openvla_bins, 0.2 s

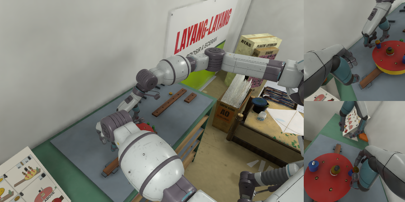R -125 115 1003, -7 78 62, -84 29 -45, 14, tips 22 34 133, 29 81 134, 8 56 87. L -181 184 830, -6 78 62, 64 50 -58, 34, tips 21 -31 153, 34 -85 154, 9 -86 154. Base. Camera 1677, 7 -78 -63

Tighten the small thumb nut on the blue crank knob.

128 128 128 128 128 128 19 121 131 128 134 124 128 128 128 128 128 128 128 128 128 128 72 128 128 128 128 128 128 128 128 128 128 128 128
